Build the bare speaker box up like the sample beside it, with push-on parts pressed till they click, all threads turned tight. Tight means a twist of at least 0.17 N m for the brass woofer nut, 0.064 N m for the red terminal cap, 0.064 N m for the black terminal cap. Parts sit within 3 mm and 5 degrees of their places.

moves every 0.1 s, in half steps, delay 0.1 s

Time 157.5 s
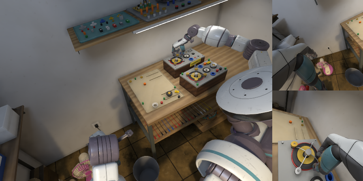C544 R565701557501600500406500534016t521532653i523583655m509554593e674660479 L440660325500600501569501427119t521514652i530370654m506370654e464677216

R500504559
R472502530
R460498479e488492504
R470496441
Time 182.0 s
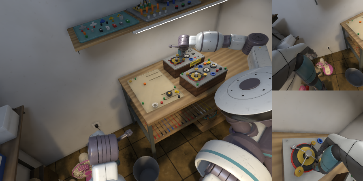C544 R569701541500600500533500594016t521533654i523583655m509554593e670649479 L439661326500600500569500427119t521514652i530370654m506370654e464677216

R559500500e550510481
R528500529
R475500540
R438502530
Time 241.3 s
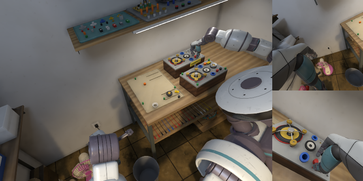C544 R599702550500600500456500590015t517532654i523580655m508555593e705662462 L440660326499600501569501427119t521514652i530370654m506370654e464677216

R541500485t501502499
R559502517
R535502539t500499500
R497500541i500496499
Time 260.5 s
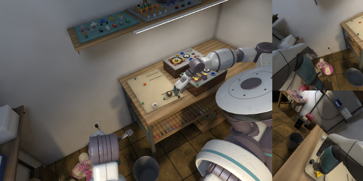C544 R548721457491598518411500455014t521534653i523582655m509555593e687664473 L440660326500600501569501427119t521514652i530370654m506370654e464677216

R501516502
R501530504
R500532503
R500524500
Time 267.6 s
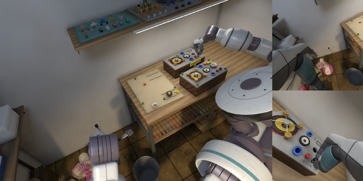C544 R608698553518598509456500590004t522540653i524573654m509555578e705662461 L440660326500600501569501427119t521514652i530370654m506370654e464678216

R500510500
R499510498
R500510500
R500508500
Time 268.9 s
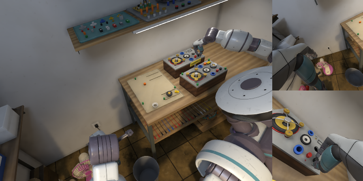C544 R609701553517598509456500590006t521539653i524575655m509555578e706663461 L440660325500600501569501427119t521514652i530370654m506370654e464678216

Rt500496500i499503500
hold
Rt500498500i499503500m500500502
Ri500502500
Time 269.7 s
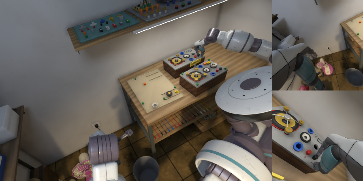C544 R612702552519598509456500590011t521535653i523580655m509554586e708663459 L440660326500600501569501427119t521514652i530370654m506370654e464678217

R473502524m499500506
R444502498
R450500472
R483498456t504504500
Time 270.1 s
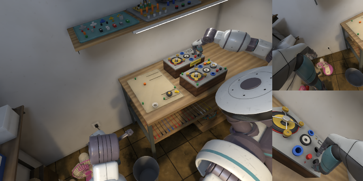C544 R606702554519598509456500590016t518531654i523580655m508554592e704663462 L440660326500600500569501427119t521514652i530370654m506370654e464678217

R523498471
R556500502
R549502531
R521504544
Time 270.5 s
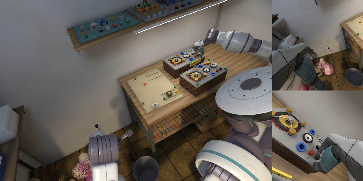C544 R611702551519598510456499590013t522536653i523584656m508554593e707663460 L440660325500600501569501427119t521514652i530370654m506370654e464678216

R478500528
R444498498
R449498470e482492516
R481498457
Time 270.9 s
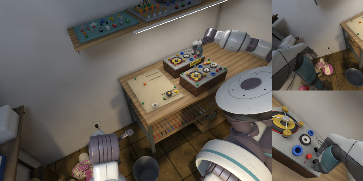C544 R606702554519598509456500590016t519531654i523581655m508554593e704663462 L440660326500600500569501427119t521514652i530370654m506370654e464678217

R508500463
Rt500501500
hold
R498500501
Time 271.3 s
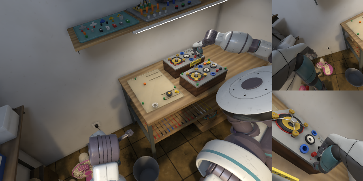C544 R606702548519598509456500590011t522536653i523581655m508554593e706663461 L440660325500600501569501427119t521514652i530370654m506370654e464678216

hold
hold
hold
R502498499
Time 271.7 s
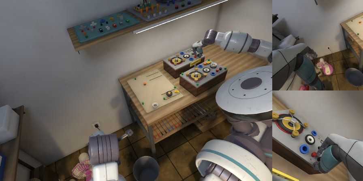C544 R606702548519598509456500590011t522536653i523581655m508554593e706663461 L440660325500600501569501427119t521514652i530370654m506370654e464678216

hold
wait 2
R529500513
R553500529
R536500540
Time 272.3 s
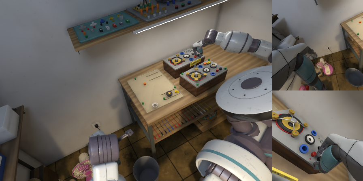C544 R608702549519598509456500590011t522536653i524581655m508554593e707663460 L440661325500600501569501427119t521514652i530370654m506370654e464678216

R504502539
R460502514
R441502483
R465498461
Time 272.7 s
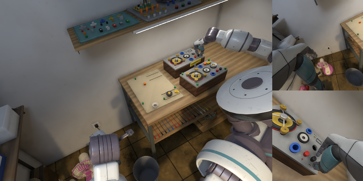C544 R610702555518598509456500590012t521535654i523581655m508554593e705663462 L440660326499600501569501427119t521514652i530370654m506370654e464678217

R503496459t503504499
R544498486
R560502519
R536504540
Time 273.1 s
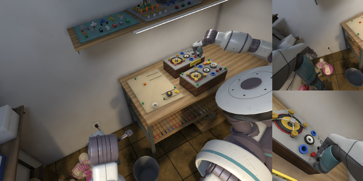C544 R608701549519598510456499590011t522536653i524582655m508554593e707663460 L440660325500600501569501427119t521514652i530370654m506370654e464678216

R502502540t500499500i500495499
R458500513
R441500483e472490523 Le499500498
R465498461
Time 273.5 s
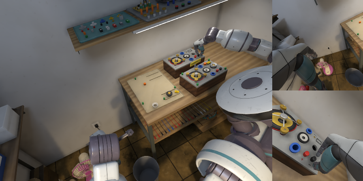C544 R610702555518598509456500590012t521535653i523580655m508554593e705663462 L440660326499600501569501427119t521514652i530370654m506370654e464678217

R499494457t503504500
R537498483t501502500
R560502519t500501500
R536502540i499499500
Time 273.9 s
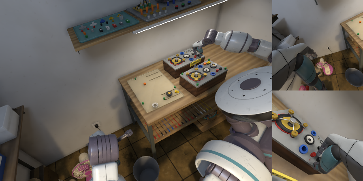C544 R608701549519598510456499590012t522536653i524581655m508554593e707663460 L440661325500600501569501427119t521514652i530370654m506370654e464677216

R503504542
R459500515
R441500483
R465498461
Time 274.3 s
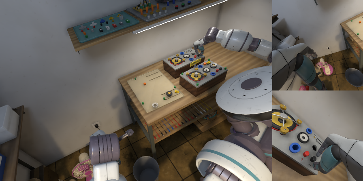C544 R610702555518598509456500590012t521535653i523581655m508554593e705663462 L440660326499600501569501427119t521514652i530370654m506370654e464677216

R503498459
R541500485
R559500517
R536502540
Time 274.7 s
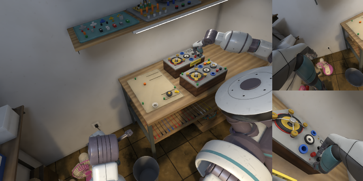C544 R608702549519598510456499590012t521535653i523582655m508554593e707663460 L440661325500600501569501427119t521514652i530370654m506370654e464677216

R502502540i500495499
R458500513
R441500483
R465498461i500500499
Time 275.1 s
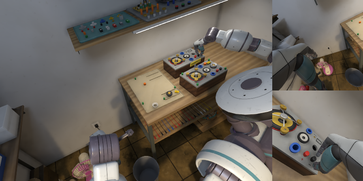C544 R610702555518598509456500590012t521535653i523580655m508554593e705663462 L440660326499600501569501427119t521514652i530370654m506370654e464677216

R501498460i500501500
R542500487i500501500
R560500519
R535502539
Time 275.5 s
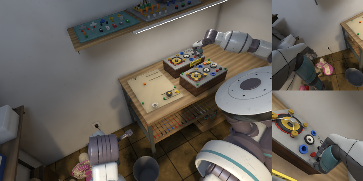C544 R608702549519598510456500590012t521536653i523582655m508554593e707663460 L440661325500600501569501427119t521514652i530370654m506370654e464677216

R499502540i500495499
R458500513i500498500
R441500483e474488521 Le500498500
R465500461
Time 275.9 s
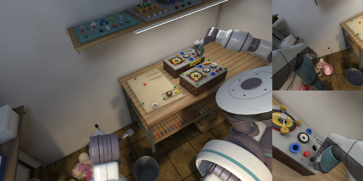C544 R609702555518598509456500590012t520535653i523581655m508554593e705663462 L440660326499600501569501427119t521514652i530370654m506370654e464677216

R503496459
R544502486
R558500520
R536502540
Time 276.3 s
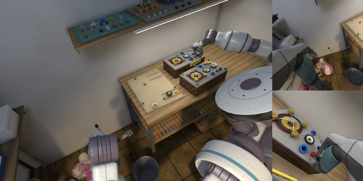C544 R608702549519598510456499590012t521535653i524582655m508554593e707663460 L440661325500600501569501427119t521514652i530370654m506370654e464677216

R502502540
R459500515
R441498483
R465498461
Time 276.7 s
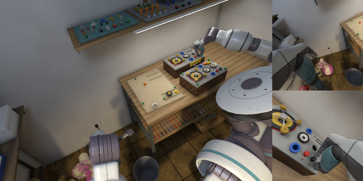C544 R610702555518598509456500590012t521535653i523581655m508554593e705663462 L440660326499600501569501427119t521514652i530370654m506370654e464677216

R497498458
R512500472
R507500490
hold
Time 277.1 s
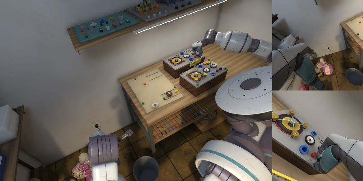C544 R606702548519598510456500590011t521536653i523580655m508554593e706663461 L440660325500600501569501427119t521514652i530370654m506370654e464677216

hold
hold
hold
R532500514
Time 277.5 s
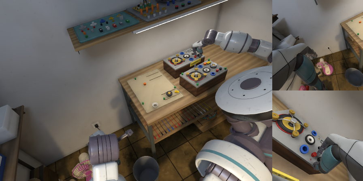C544 R606702548519598509456500590011t521536653i523580655m508554593e706663461 L440661326500600501569501427119t521514652i530370654m506370654e464677216

R554500530
R537500542
R502500538
R459502512
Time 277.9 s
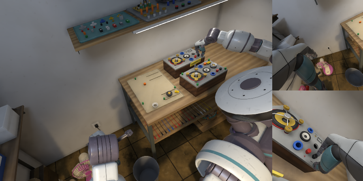C544 R613702553519598509456500590012t521536653i523581655m508554593e708663459 L440660326500600501569501427119t521514652i530370654m506370654e464677216

R441502483
R465500461
R503498459
R542498487
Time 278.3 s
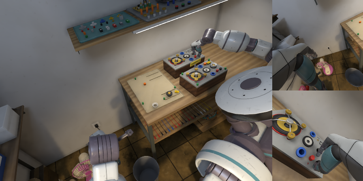C544 R604702551519598509456500590012t521535653i523580655m508554593e704663463 L440661326500600500569501427119t521514652i530370654m506370654e464677216

R560500519
R536502540
R502502540i500495499
R458500513e469490525 Le499500498
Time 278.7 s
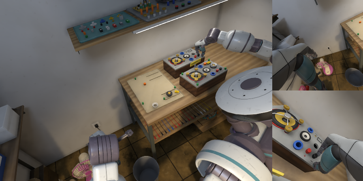C544 R613702553519598509456500590012t521536653i523581655m508554593e708664459 L440660326500600501569501427119t521514652i530370654m506370654e464678216

R441500483
R462496461
R500498458
R542500487
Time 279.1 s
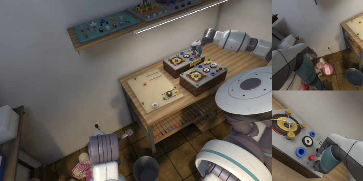C544 R605702551519598509456500590012t521534653i523580655m508554593e704662463 L440661326500600500569501427119t521514652i530370654m506370654e464677216

R560500519
R535502539i499499500
R502502540i499496499
R459500515
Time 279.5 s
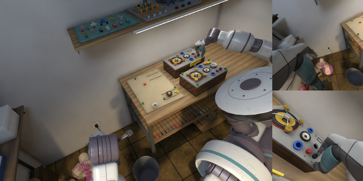C544 R613702553519598509456500590012t521536653i523581655m508554593e708663459 L440660326500600501569501427119t521514652i530370654m506370654e464677216

R443500482
R465498461
R501496460
R542500487
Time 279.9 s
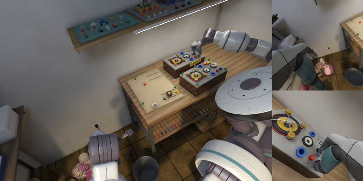C544 R605702551519598509456500590012t521535653i523580655m508554593e704663463 L440661326500600500569501427119t521514652i530370654m506370654e464677216

R559502517
R535502539i500499500
R502502540i500495499
R459500515
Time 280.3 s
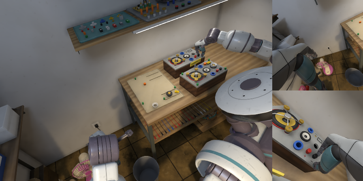C544 R613702553518598509456500590012t521536653i523582655m508554593e708664459 L440660325500600501569501427119t521514652i530370654m506370654e464677216

R441500483i500499500
R465498461
R500498458
R542500487
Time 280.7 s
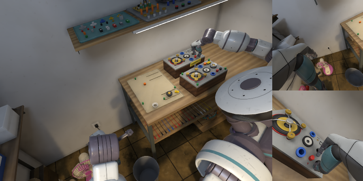C544 R605702551519598509456500590012t521534653i523580655m508554593e704663463 L440661326500600500569501427119t521514652i530370654m506370654e464677216

R560500519
R536502540i500499500
R502502540
R460500514e469488525
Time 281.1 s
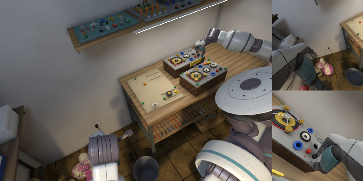C544 R613702553518598509456500590012t521536653i523581655m508554593e708664459 L440660325500600501569501427119t521514652i530370654m506370654e464677216

R443500482e472488520 Le500500497
R465498461
R500498458
R541500488
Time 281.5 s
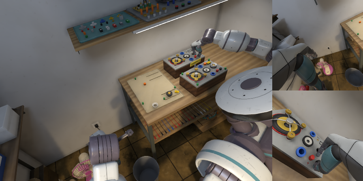C544 R605702551519598509456500590012t521535653i523580655m508554593e704662462 L440661326500600500569501427119t521514652i530370654m506370654e464677216

R560502519
R535502539
R502502540
R459500515
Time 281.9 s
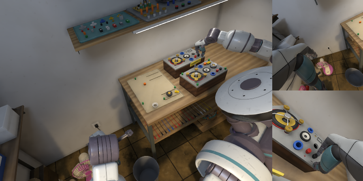C544 R613702553518598509456500590012t521536653i523581655m508554593e708663459 L440660326500600501569501427119t521514652i530370654m506370654e464677216

R443500486
R474498477
R511498485
R524500495
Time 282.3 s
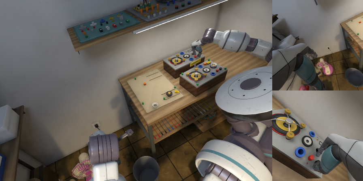C544 R605702553519598509456500590013t520534653i523581655m508554593e704663463 L440661326500600500569501427119t521514652i530370654m506370654e464677216

R513502501
hold
hold
hold
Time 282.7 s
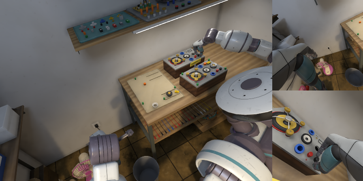C544 R609702552519598509456500590011t521536653i523581655m508554593e706663461 L440660326500600501569501427119t521514652i530370654m506370654e464677216

hold
hold
R498500501t500502500i500497500
Rt500505500i500494500
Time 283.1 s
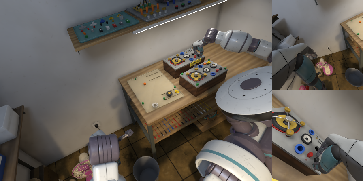C544 R608702552519598509456500590011t521536653i523581655m508554593e706663461 L440660326500600501569501427119t521514652i530370654m506370654e464677216

Ri500494500
Rt500504500i501493500
Rt500499500i501493500
Rt500503499i501495498
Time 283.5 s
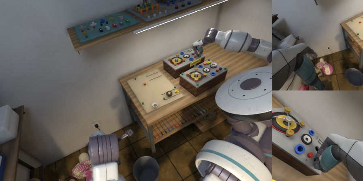C544 R608702552519598509456500590005t521539653i524575656m508554593e705663461 L440660326500600501569501427119t521514652i530370654m506370654e464677216

Rt501510497i502489496m500500497
Rt502518495i503484494m501499496
R502500499500502500500t502518495i503483494
R501500502500514500500m500500496
